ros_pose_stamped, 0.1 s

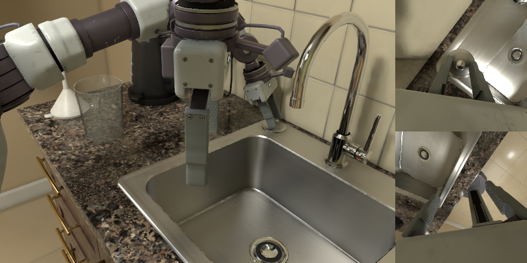R 438 86 1165, 0 0 -100, 0 -100 0, 104. L 575 605 928, 44 -9 -89, -33 -94 -6, 38. Camera 483 -274 1397, -13 86 -50, 99 15 0
right_pose: {position: {x: 0.4384, y: 0.0855, z: 1.1645}, orientation: {x: 1.000, y: 0.000, z: 0.000, w: 0.000}}
right_gripper: {position: 0.1040}
left_pose: {position: {x: 0.5747, y: 0.6047, z: 0.9277}, orientation: {x: 0.958, y: -0.170, z: 0.230, w: 0.007}}
left_gripper: {position: 0.0378}

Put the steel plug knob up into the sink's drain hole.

right_pose: {position: {x: 0.4386, y: 0.0856, z: 1.1645}, orientation: {x: 1.000, y: 0.000, z: 0.000, w: 0.000}}
left_pose: {position: {x: 0.5743, y: 0.6049, z: 0.9273}, orientation: {x: 0.959, y: -0.170, z: 0.228, w: 0.004}}
left_gripper: {position: 0.0000}
